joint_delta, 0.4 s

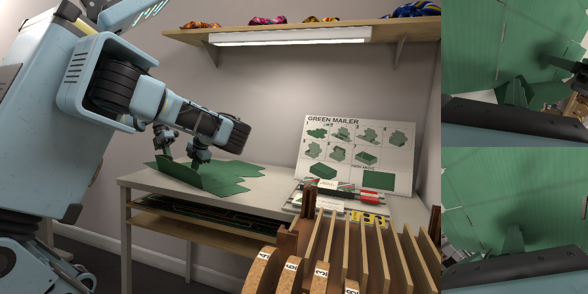R joints 96 17 -81 84 75 -71 70, 532 16 15, 4 34 -94, -8 -94 -34, 0. L joints 85 43 -65 103 88 -74 46, 486 123 44, -6 -50 -87, -8 -86 50, 0. Torso joints 388. Base. Camera -254 -874 335, 72 68 -17, 69 -72 5

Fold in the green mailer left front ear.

R492495494488498505494500 L507477466537433480575500 B500500500
